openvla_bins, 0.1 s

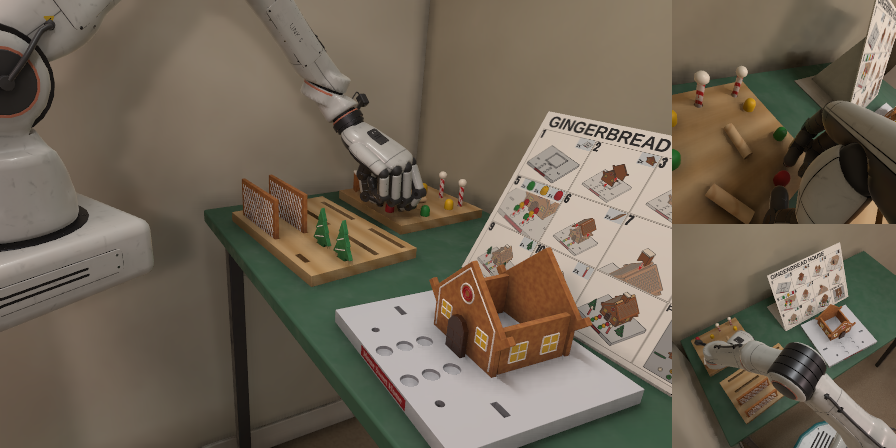R 115 -31 1098, 6 89 46, 81 22 -54, 16, tips 25 40 155, 25 93 157, 9 62 105, -14 57 94, -30 56 84. Base. Camera 1181, 3 -93 -37

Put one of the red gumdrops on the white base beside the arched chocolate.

128 128 128 128 128 128 30 128 128 128 128 128 128 128 128 128 128 128 128 128 128 128 128 128 128
